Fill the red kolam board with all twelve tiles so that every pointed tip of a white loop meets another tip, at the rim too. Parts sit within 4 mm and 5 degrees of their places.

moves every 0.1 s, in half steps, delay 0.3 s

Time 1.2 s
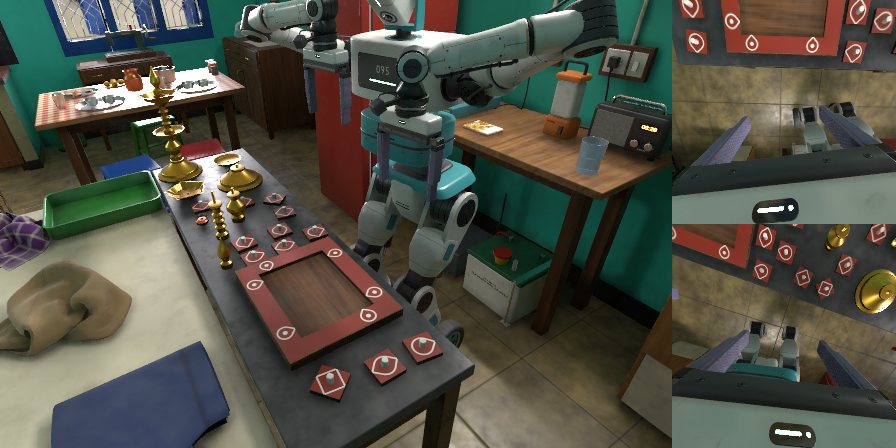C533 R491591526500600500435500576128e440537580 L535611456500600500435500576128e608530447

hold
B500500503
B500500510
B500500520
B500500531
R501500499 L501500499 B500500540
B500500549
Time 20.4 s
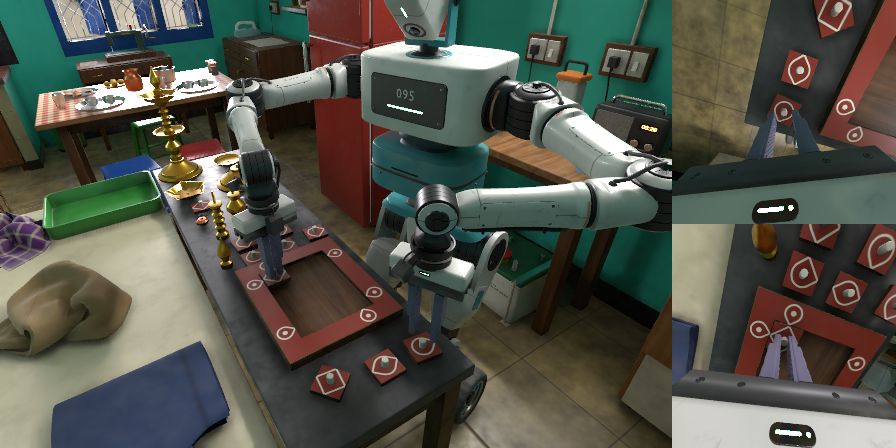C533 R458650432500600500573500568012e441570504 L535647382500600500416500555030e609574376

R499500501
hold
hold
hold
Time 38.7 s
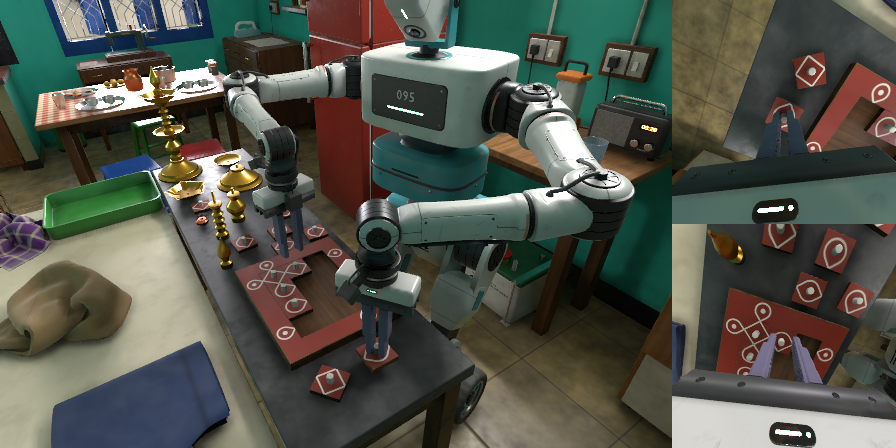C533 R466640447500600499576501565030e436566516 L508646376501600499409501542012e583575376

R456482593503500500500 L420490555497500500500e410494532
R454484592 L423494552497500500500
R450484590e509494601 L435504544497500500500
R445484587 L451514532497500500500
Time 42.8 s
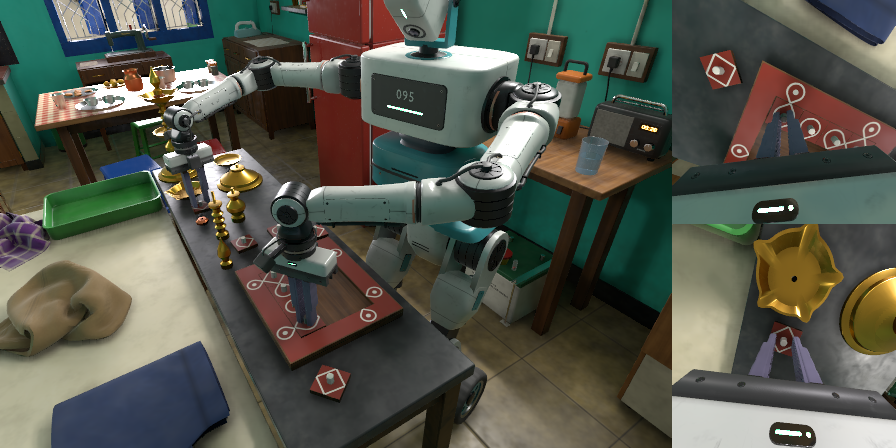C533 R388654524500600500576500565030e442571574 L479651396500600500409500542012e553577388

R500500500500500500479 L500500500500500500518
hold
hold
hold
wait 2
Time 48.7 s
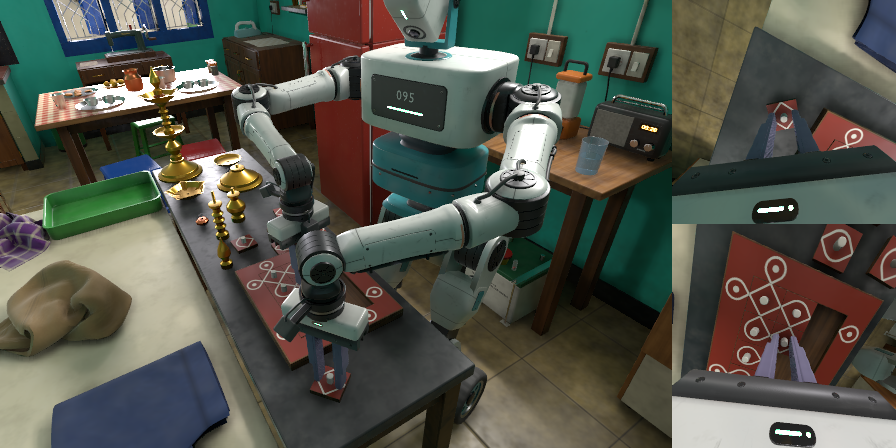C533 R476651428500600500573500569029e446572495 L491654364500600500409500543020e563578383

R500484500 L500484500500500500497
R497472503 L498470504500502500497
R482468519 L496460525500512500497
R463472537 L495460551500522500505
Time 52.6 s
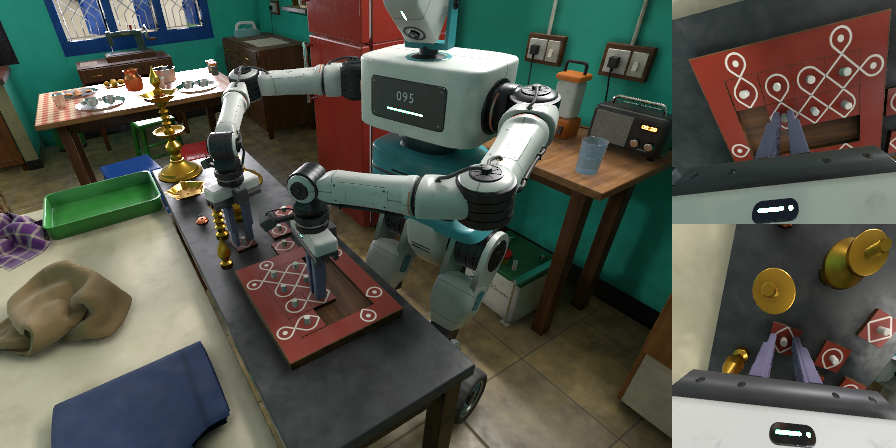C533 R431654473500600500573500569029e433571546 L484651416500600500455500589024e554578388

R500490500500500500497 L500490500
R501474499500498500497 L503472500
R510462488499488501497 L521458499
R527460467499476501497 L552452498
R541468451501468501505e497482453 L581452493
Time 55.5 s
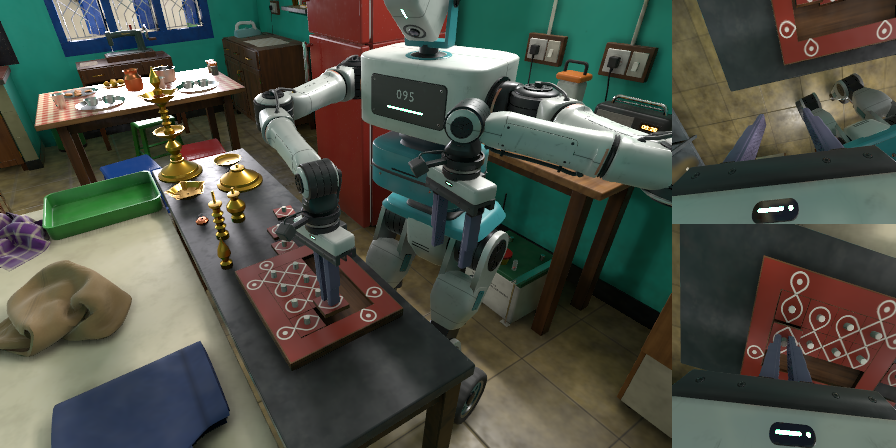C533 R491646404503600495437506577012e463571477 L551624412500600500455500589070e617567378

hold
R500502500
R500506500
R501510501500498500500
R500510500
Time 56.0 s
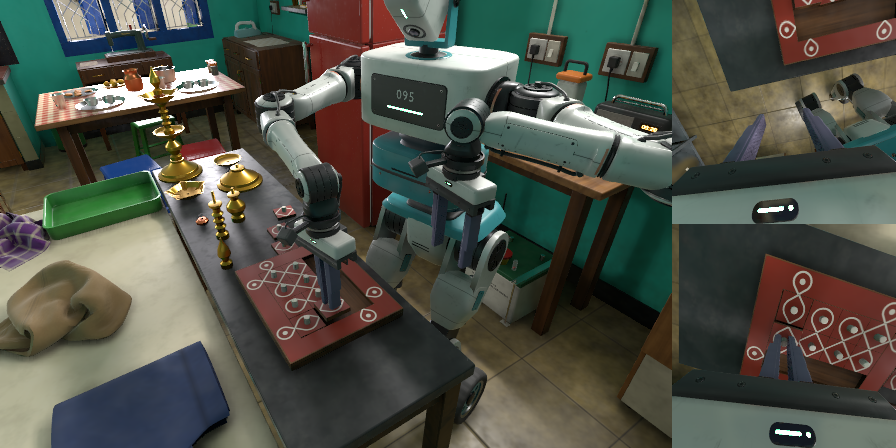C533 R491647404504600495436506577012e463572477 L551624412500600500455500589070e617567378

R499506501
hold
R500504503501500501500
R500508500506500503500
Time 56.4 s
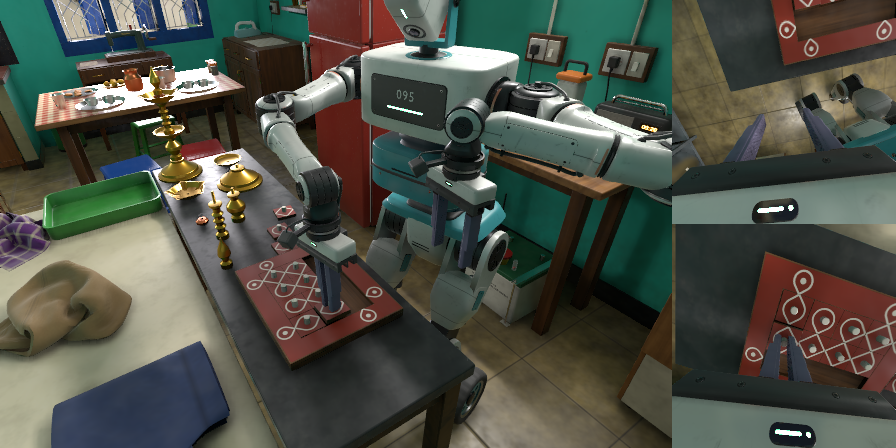C533 R491649404504600495436506576012e463573477 L551624412500600500455500589070e617567378

R499510499507500504500
R499510499507500504500
R499506499
R499504499501500501518
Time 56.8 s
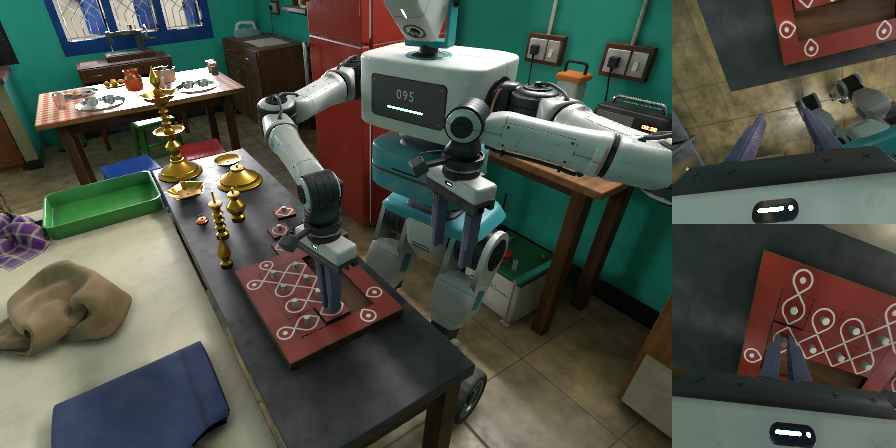C533 R491650404502600498436503577012e464573476 L551624412500600500455500589070e617567378

hold
hold
hold
hold
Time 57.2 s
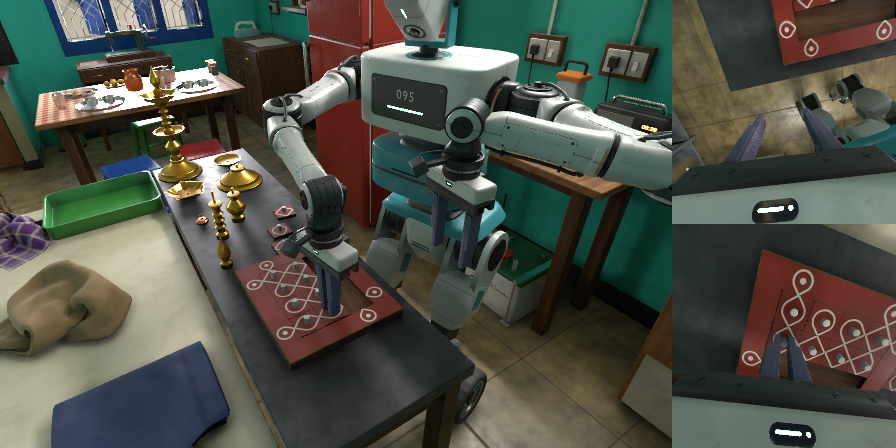C533 R491651403500600500436500577012e467574474 L551624412500600500455500589070e617567378

hold
R500498500
R499482501
R496466507
R485460531
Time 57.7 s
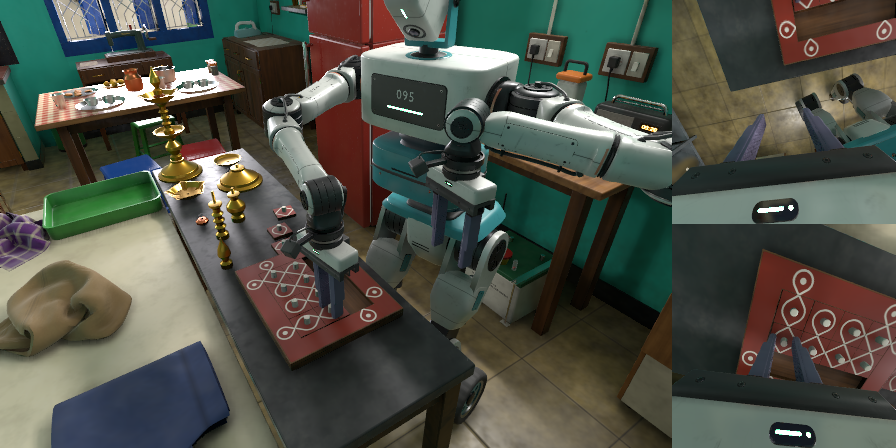C533 R491651403500600500436500577030e467574474 L551624412500600500455500589070e617567378

R473464556
R460474578
R454486592
R453494599
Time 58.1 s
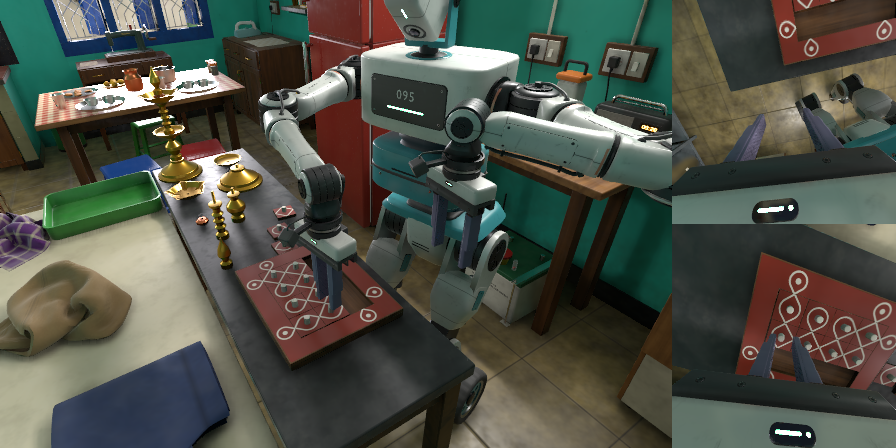C533 R489644408500600500436500577030e460569480 L551624412500600500455500589070e618567378

R453498599
R451500597
R451502597
R450504599
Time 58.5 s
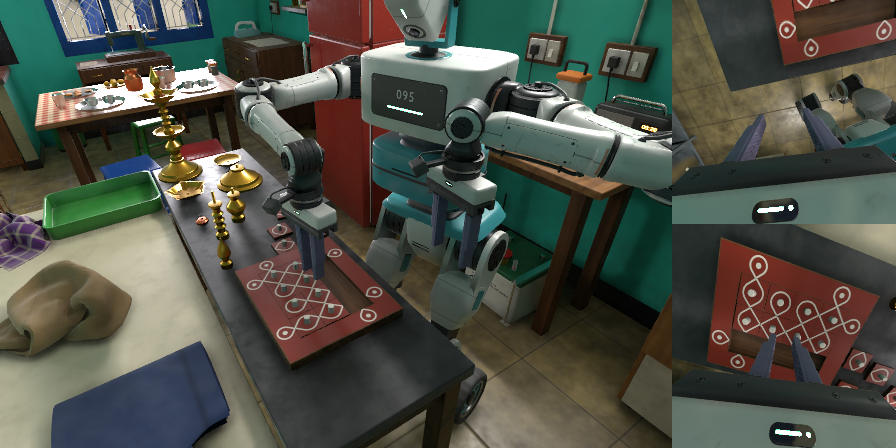C533 R480641425500600499436501577030e447567493 L551624412500600500455500589070e618567378

R453506599
R454508595
R457512586e484498594
R466518567 Le500496500
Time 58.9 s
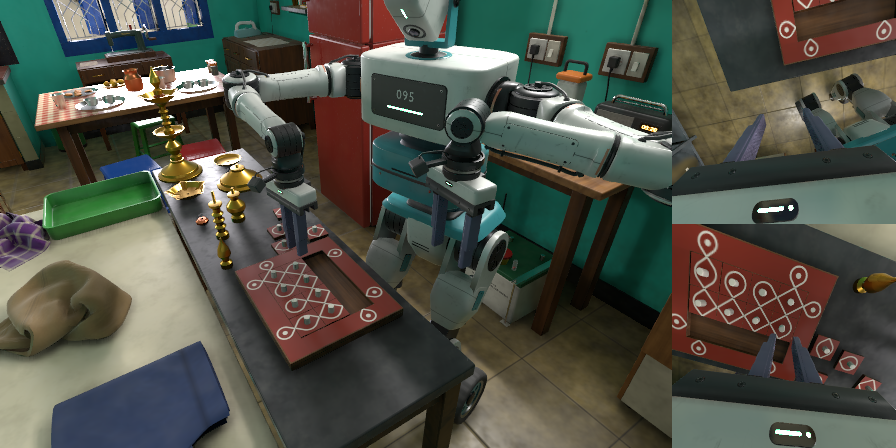C533 R470642446500600499436501577030e437567514 L551624412500600500455500589070e618567378

R477522546
R489520524
R497516508
hold
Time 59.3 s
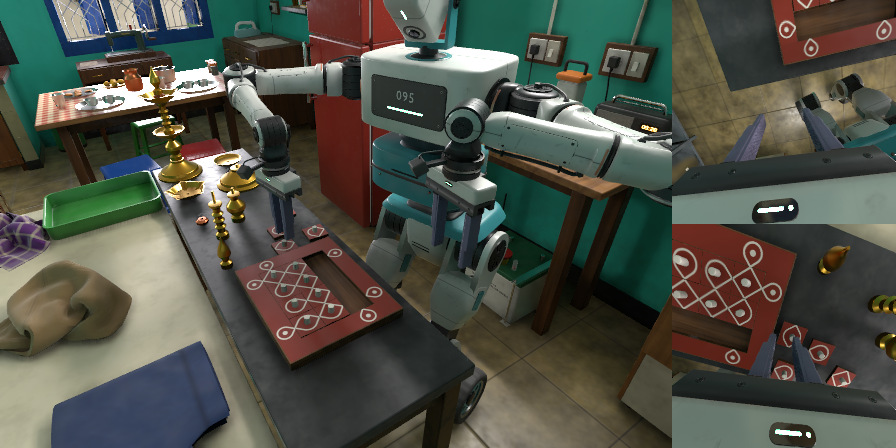C533 R460645465500600499436501577030e433567536 L551624412500600500455500589070e618566378

hold
hold
R499510499
R499520499
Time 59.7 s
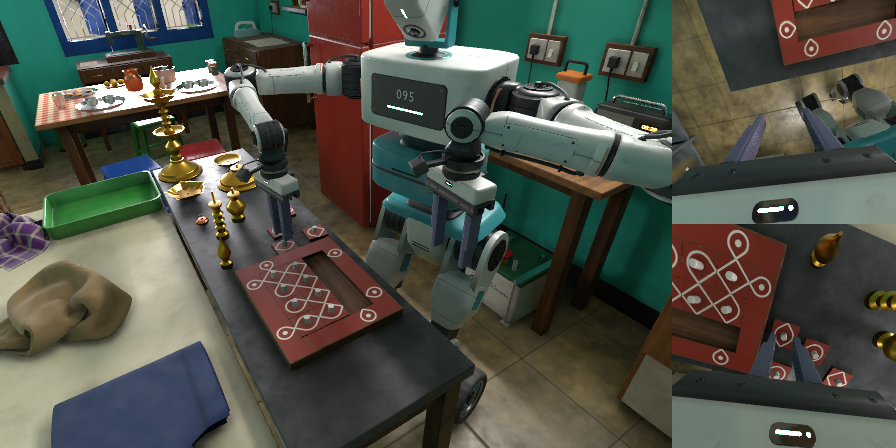C533 R459647467500600500436500577030e433568537 L551624412500600500455500589070e618566378

R500528500
R500530500
R500522500
R500510500
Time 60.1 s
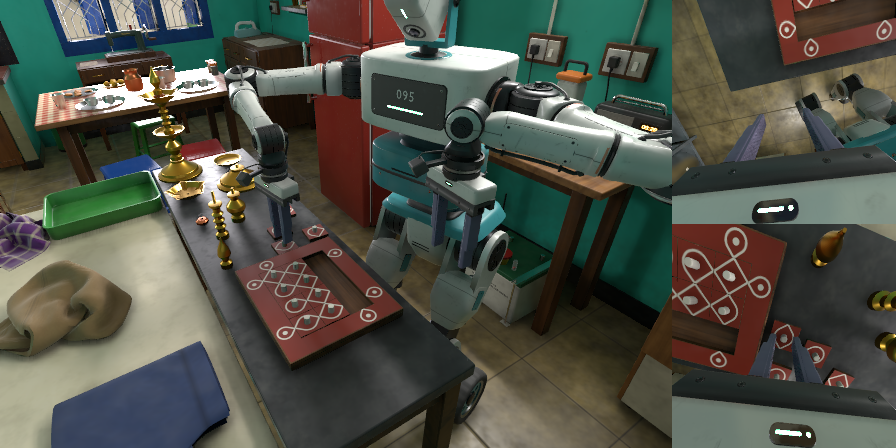C533 R459650467500600500436500577030e433569536 L551624412500600500455500589070e618566378

R500504500
hold
hold
R500500500500500500479
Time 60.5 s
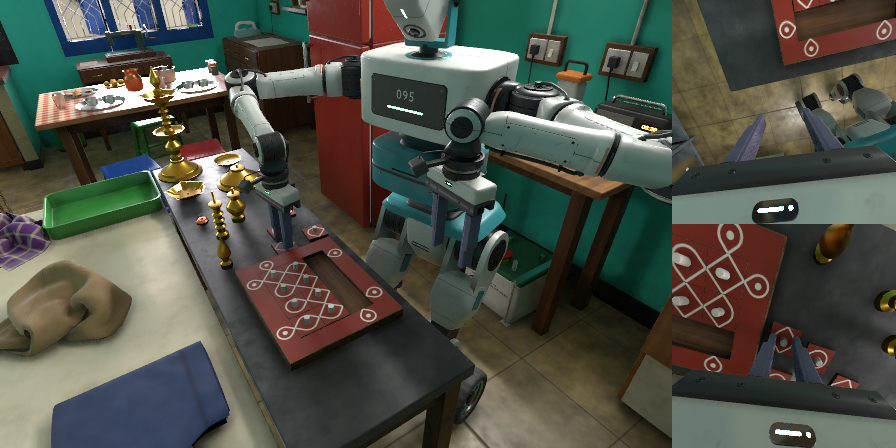C533 R459654467500600500436500577030e433571536 L551624412500600500455500589070e618566378

hold
hold
hold
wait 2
R500496500
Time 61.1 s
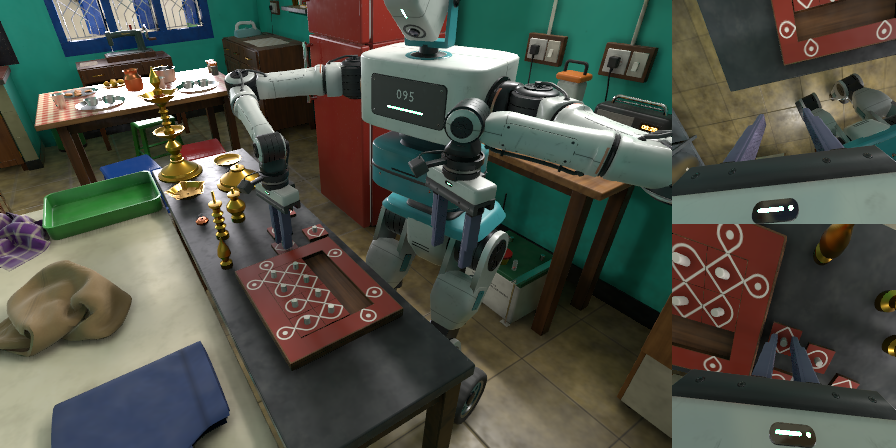C533 R459654467500600500436500577012e433571536 L551624412500600500455500589070e618566378

R501484499500500500497
R504470496500500500497
R518458484501500499497
R535454467503500497497
R553464451503500497505
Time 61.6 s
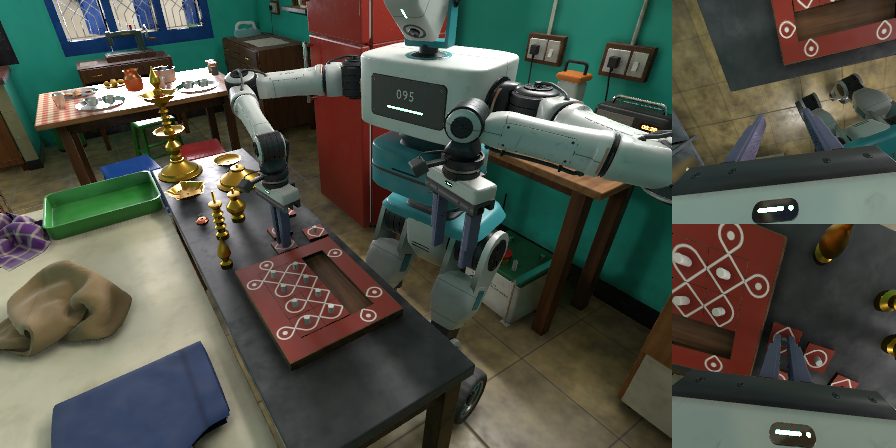C533 R459653467500600500436500577012e433571536 L551624412500600500455500589070e618566378

R566478441502500496500
R567490437502500496500
R564500443502500496500
R550510454502500496500
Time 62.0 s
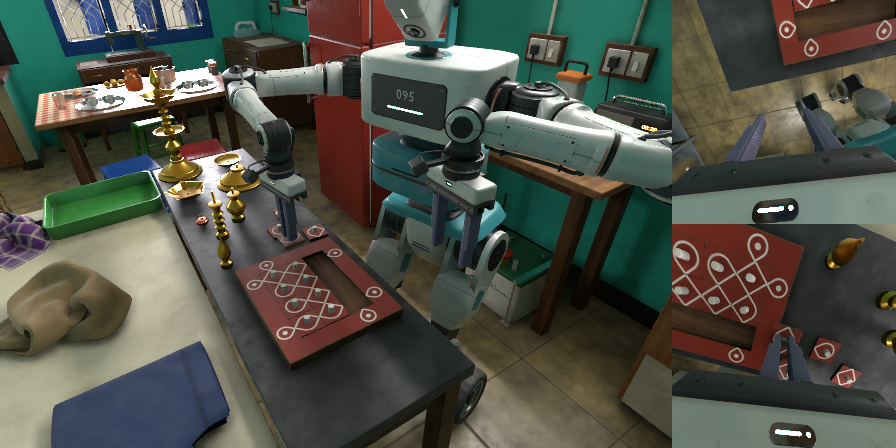C533 R466644461502600502436500577012e434567527 L551624412500600500455500589070e618566378

R534518469e516506458
R516518485
R504512496
R500508500
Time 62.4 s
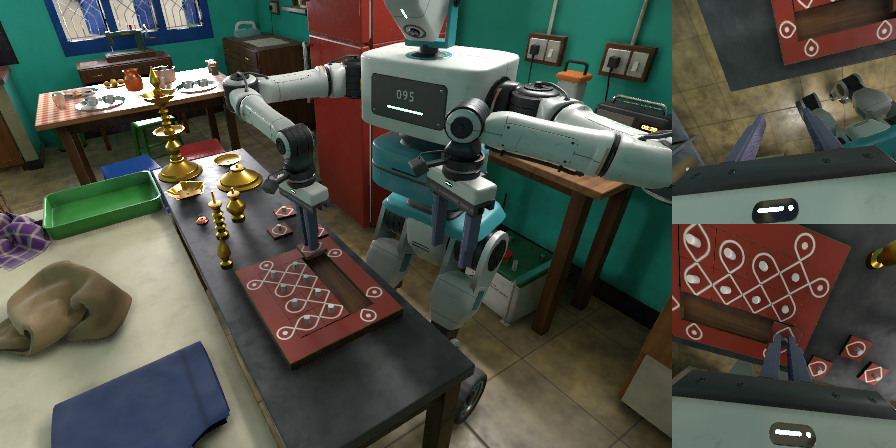C533 R480644448504600504436500577012e438568510 L551624412500600500455500589070e617566378

hold
R500500500
hold
hold
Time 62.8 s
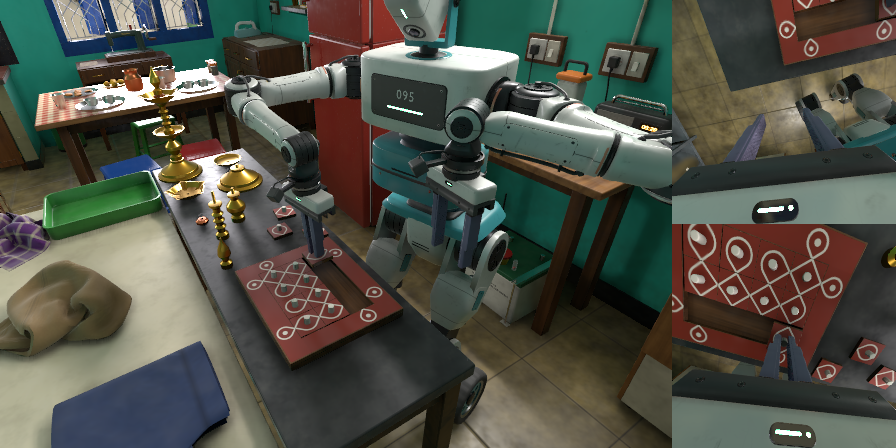C533 R482647446505600503436501577012e439569507 L551624412500600500455500589070e618566378

R500502500
R497506500499498499500
R499510501
R500510500500500500500
R499506499
hold
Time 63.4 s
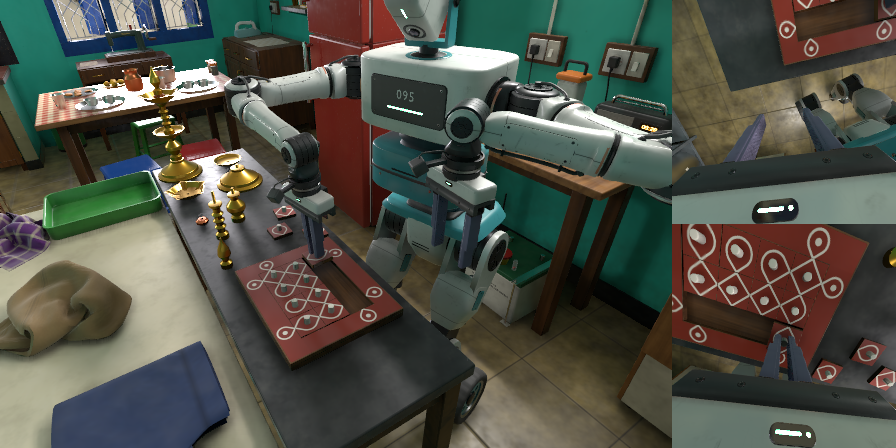C533 R482648446506600503435501576012e439570508 L551624412500600500455500589070e618566378

R499504499499500501500
R500508500497500506500
R500510503496500507500
R500510503496500507500
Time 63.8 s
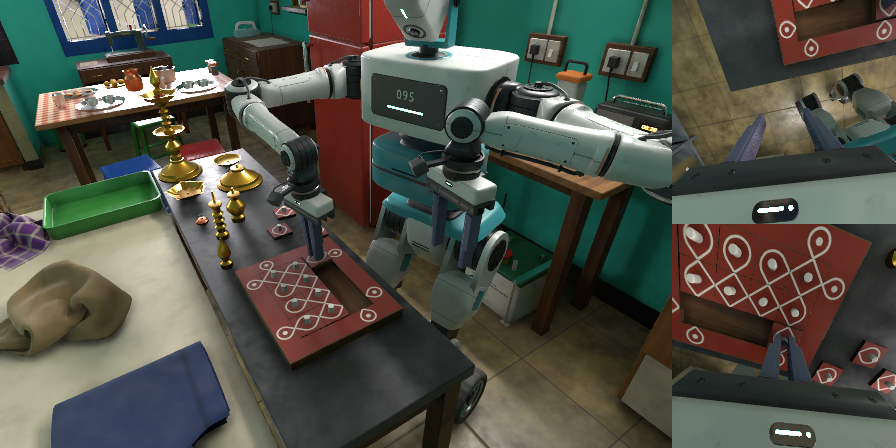C533 R481649446505600503435501576012e439570508 L551624412500600500455500589070e618566378

hold
R499504501499500501518
R499502501500500500500
hold
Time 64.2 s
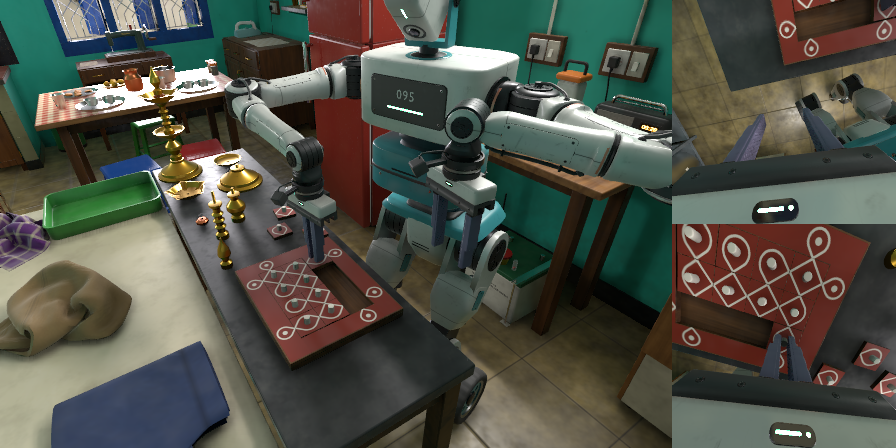C533 R481651447501600500435500576012e439571508 L551624412500600500455500589070e618566378

hold
hold
hold
R500496500
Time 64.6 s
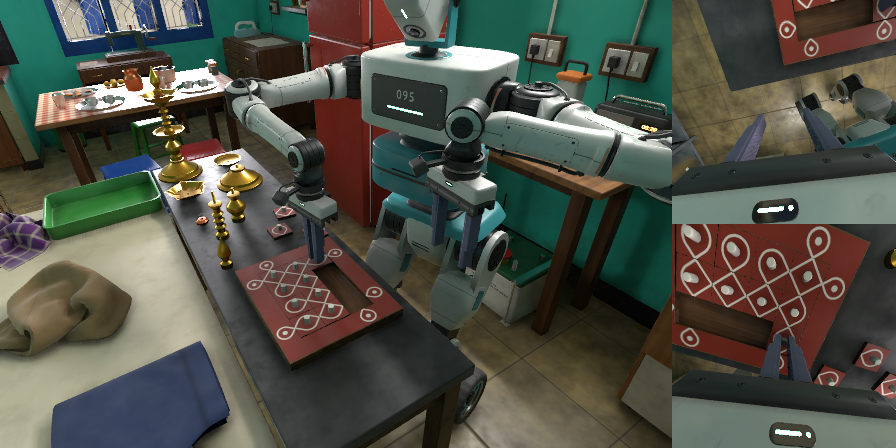C533 R481651447500600500435500576028e439571508 L551624412500600500455500589070e618566378

R500482500
R497468506
R481466529
R461472552
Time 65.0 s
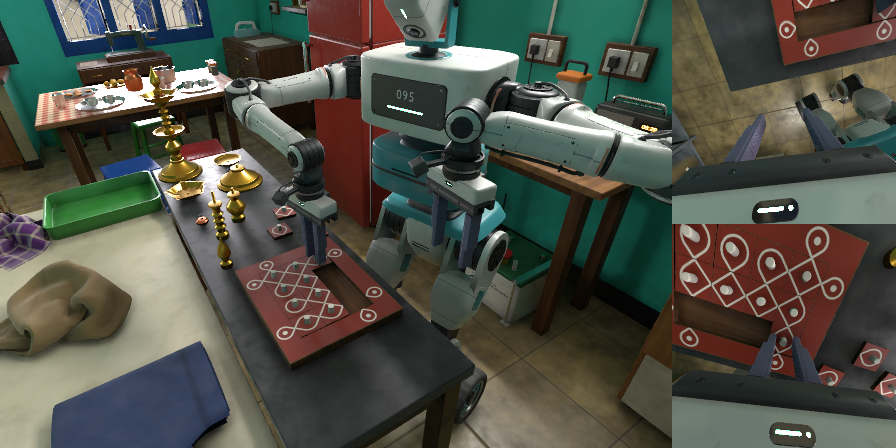C533 R481650447500600500435500576030e439570508 L551624412500600500455500589070e618566378

R448482573
R442488584
R437494588
R437496588e495492612
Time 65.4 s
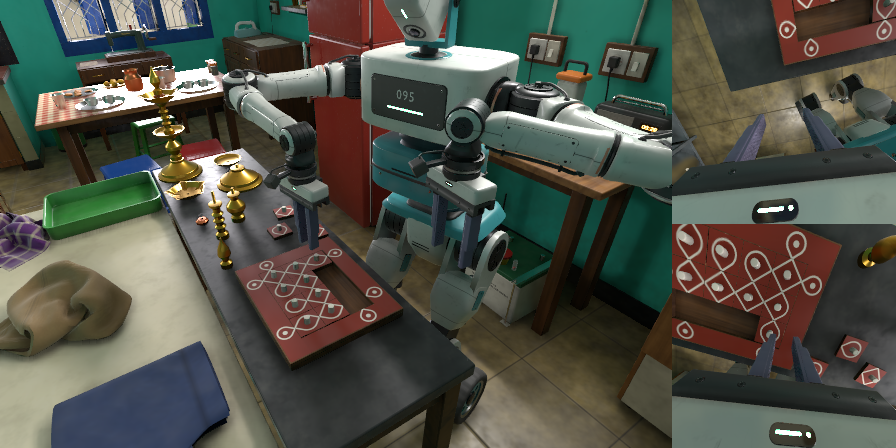C533 R476644455500600499435501576030e436567516 L551624412500600500455500589070e618566378

R440502586
R445506579
R457516562
R470522541
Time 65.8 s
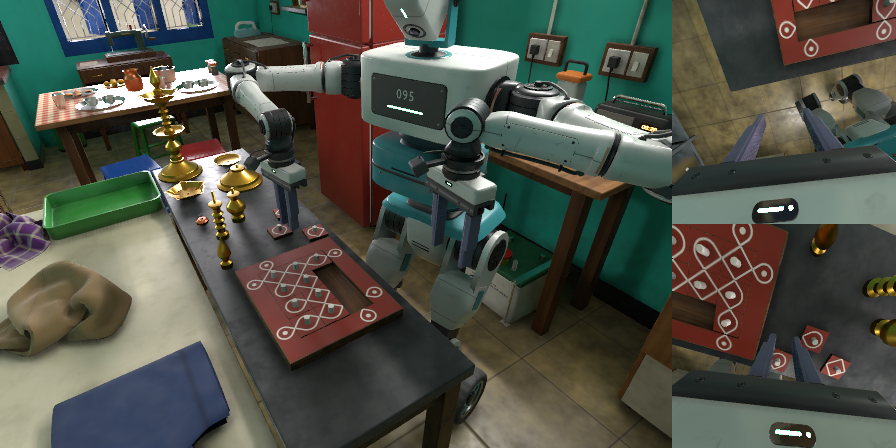C533 R462642474501600499435501576030e433566540 L551624412500600500455500589070e618566378

R487520521
R496514507
hold
hold
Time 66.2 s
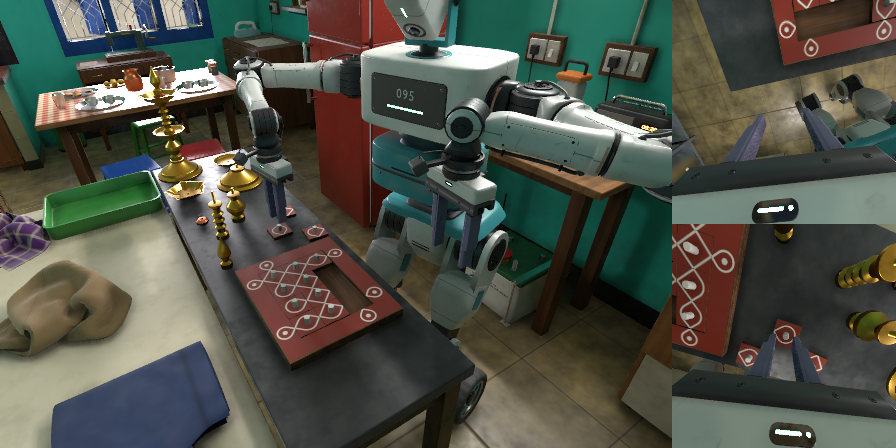C533 R454646486501600500435501576030e435568557 L551624412500600500455500589070e618566378

hold
R499510499
R499520499
R500528500
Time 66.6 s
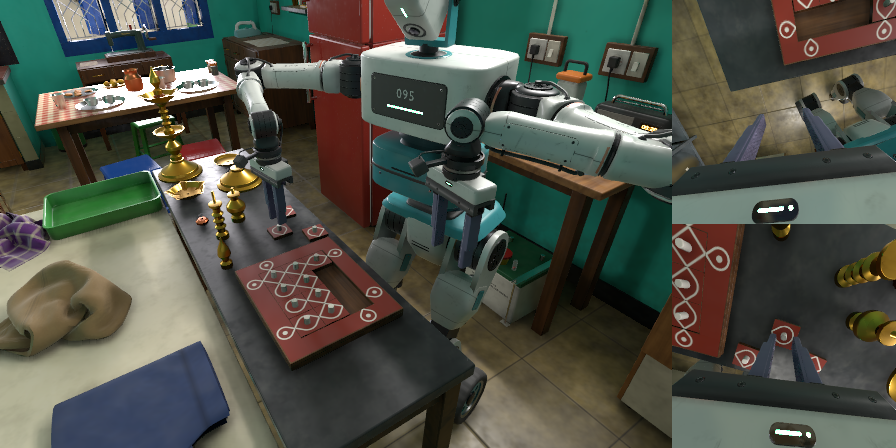C533 R454647486500600500435500576030e435568558 L551624412500600500455500589070e618566378

R500530500
R500522500
R500510500
R500504500
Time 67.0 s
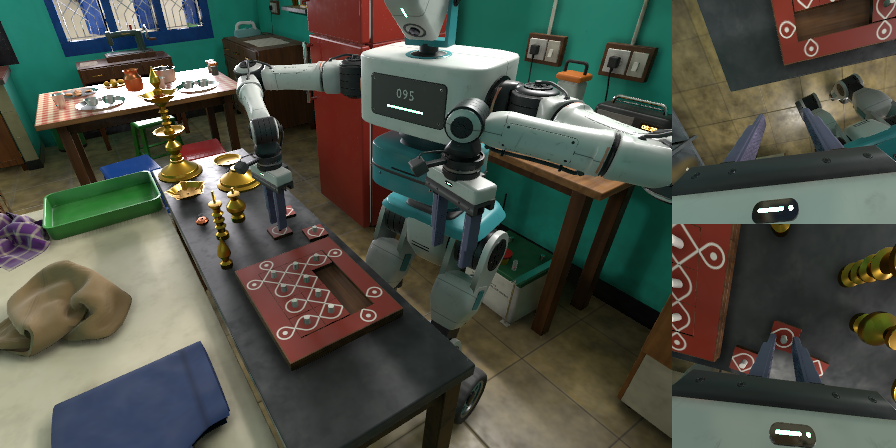C533 R454653486500600500435500576030e435570557 L551624412500600500455500589070e618566378

hold
R500500500
R500498500500500500479
hold
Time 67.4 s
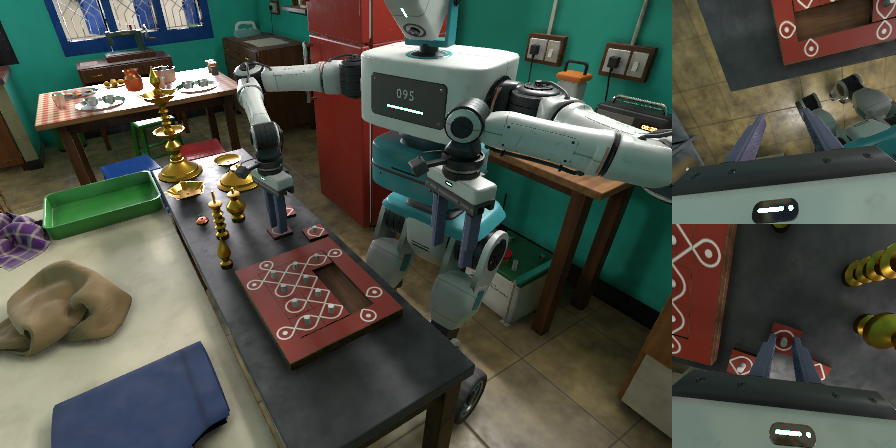C533 R454654486500600500435500576030e435571557 L551624412500600500455500589070e618566378

hold
hold
hold
hold
R500498500500500500497
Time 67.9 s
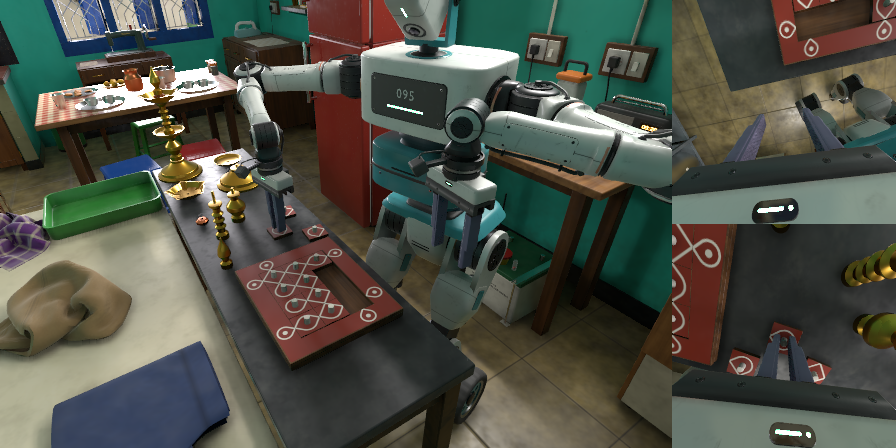C533 R454654486500600500435500576012e435571557 L551624412500600500455500589070e618566378

R500486500500502500497
R503470497500504500497
R509466486501516501505
R515468475501528501500
R522476465503534500500e490486454 Le500502500
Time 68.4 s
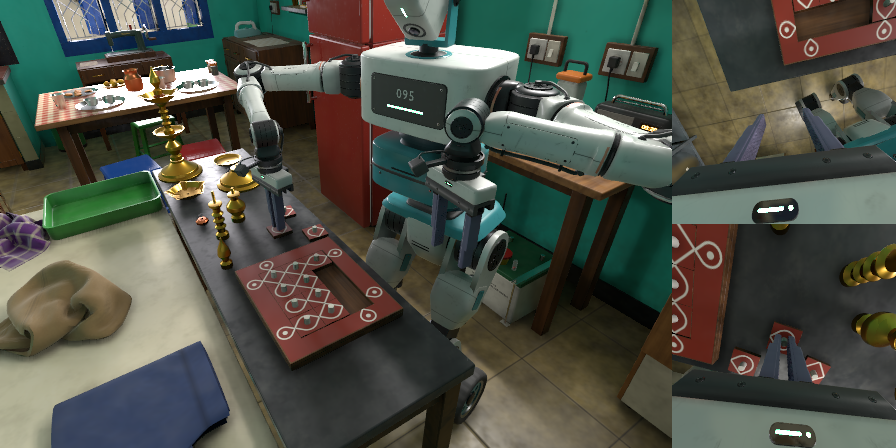C533 R454651486500600500436500577012e435570557 L551624412500600500455500589070e618566378

R527482461501536499500e492486450
R530488459500536500500
R530490459500536500500
R528492457500536500500
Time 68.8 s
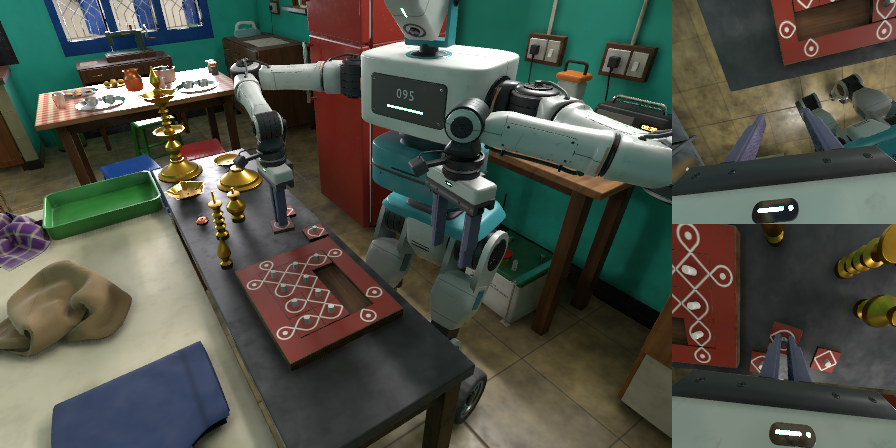C533 R458646480500600501453499588012e434568551 L551624412500600500455500589070e618566378

R530494456501536499500
R530494456501536499500
R528496457500536500500
R528496457500536500500
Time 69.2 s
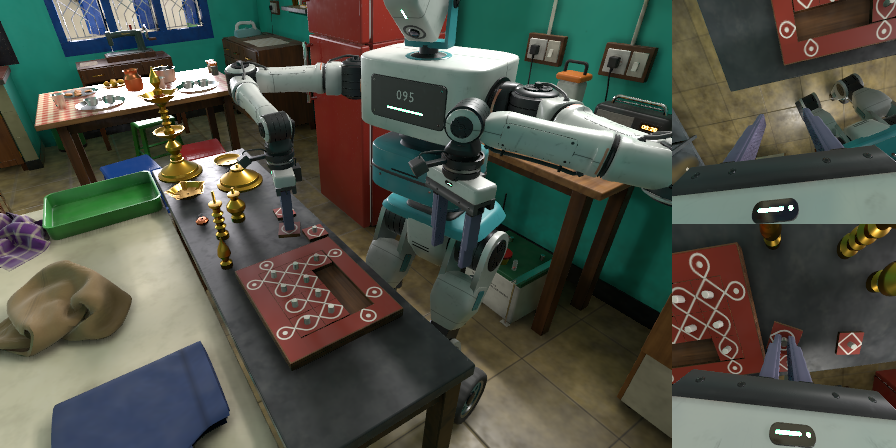C533 R465644470500600502482498598012e433567536 L551624412500600500455500589070e617566378

R531496457500536500500
R531496457500536500500
R531498457501536499500
R530498456501536499500
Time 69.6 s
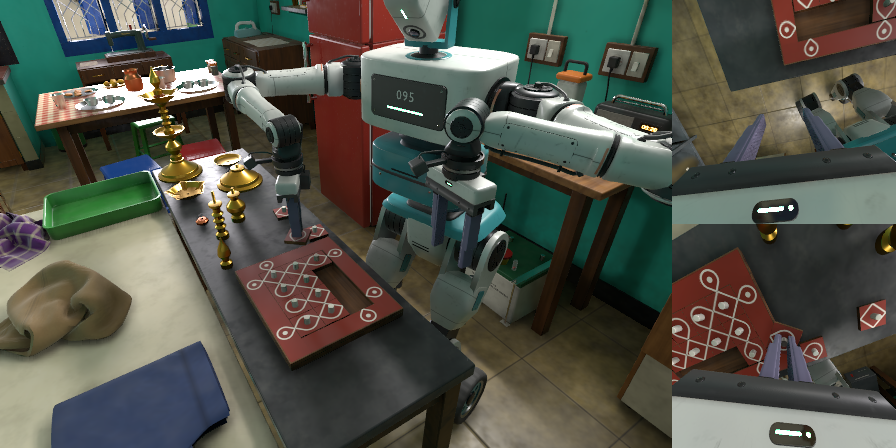C533 R471643460501600503510497599012e434567523 L551624412500600500455500589070e617566378

R530500456500536500500
R530500456500536500500
R530500456499536499500e519494455
R530500456499536499500e518496458
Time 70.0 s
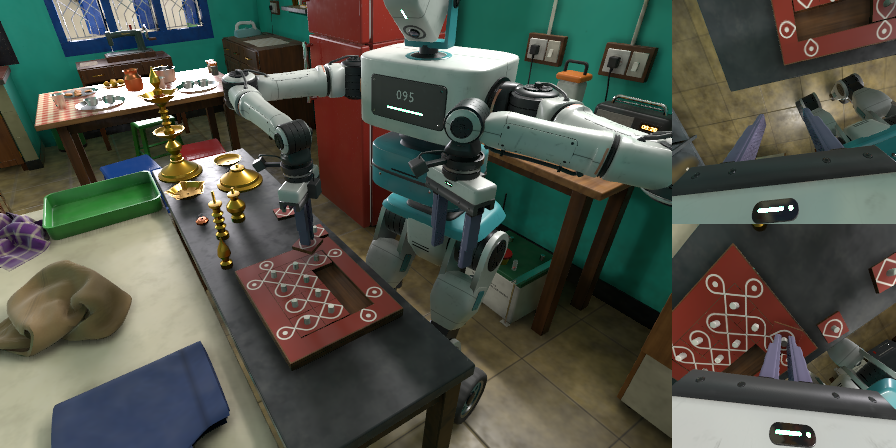C533 R477642452502600504533496594012e436567515 L551624412500600500455500589070e617566378

R528502457501536499500
R528506460501534499500
R525508463499530499500
R519512471499526499500
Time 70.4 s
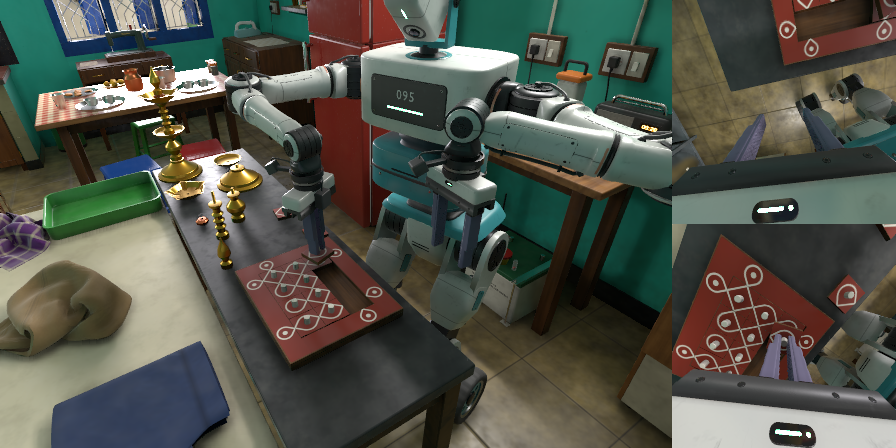C533 R484643441504600504560494580012e442567502 L551624412500600500455500589070e617566378

R513516482500520500500
R506516492500510500500
R502512496
hold
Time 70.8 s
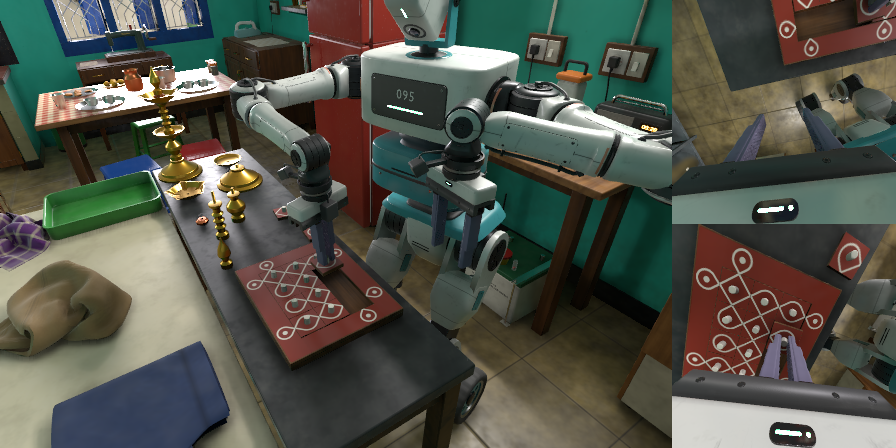C533 R489645435505600503575494566012e445569496 L551624412500600500455500589070e618566378

hold
hold
R500504500
R500506500
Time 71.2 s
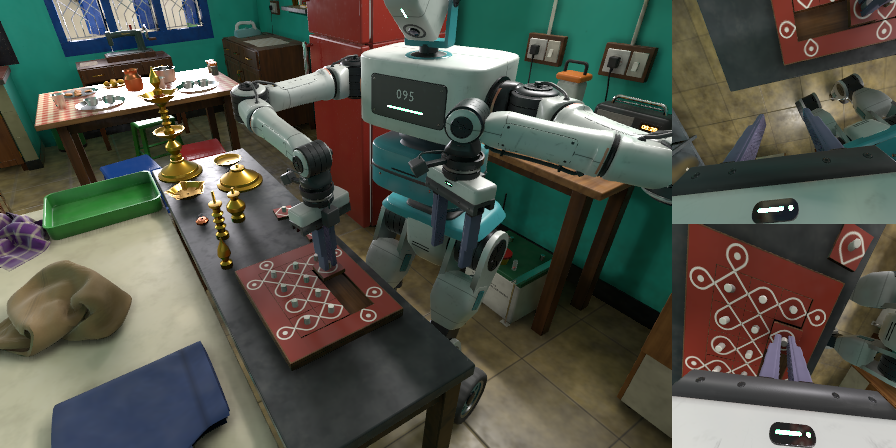C533 R489647434505600503576494565012e446570495 L551624412500600500455500589070e618566378

R500508500
R500508500
R499506499
R499504499
R499506499497500503500
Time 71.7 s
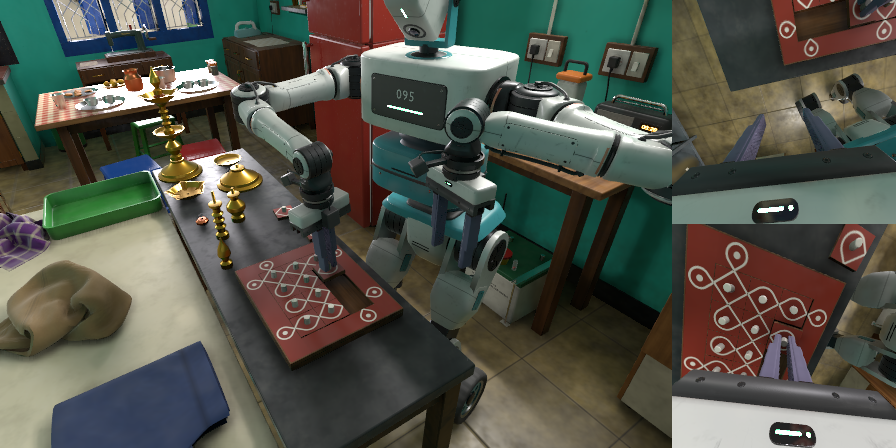C533 R489648434505600503576494565012e446571495 L551624412500600500455500589070e618566378

R500510500497500506500
R499510501496500507500
R500508503496500507500
R497506503
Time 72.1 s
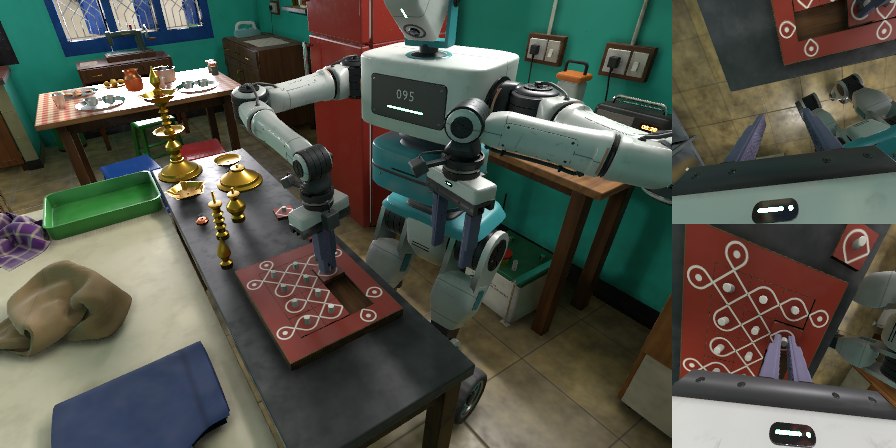C533 R489649434505600502576495565012e446571495 L551624412500600500455500589070e618566378

R499504501500502500518
hold
R500500500500500500500
hold
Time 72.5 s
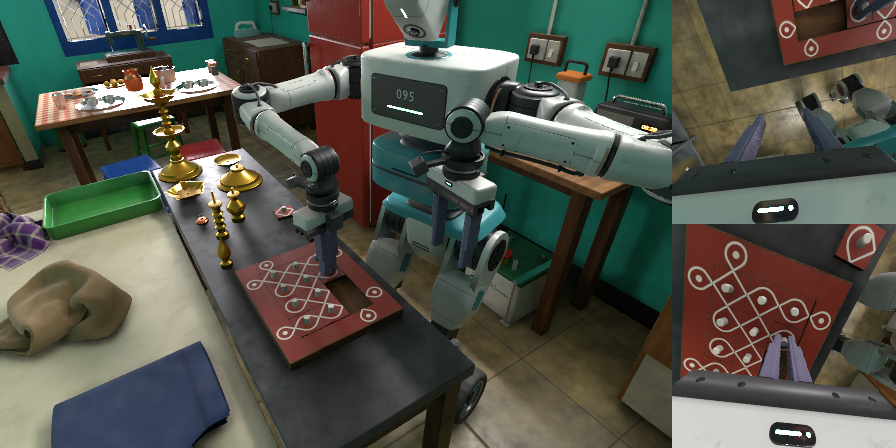C533 R489651435500600500576500565012e446571495 L551624412500600500455500589070e618566378

R500498500
R499484501
R497468508
R492464535
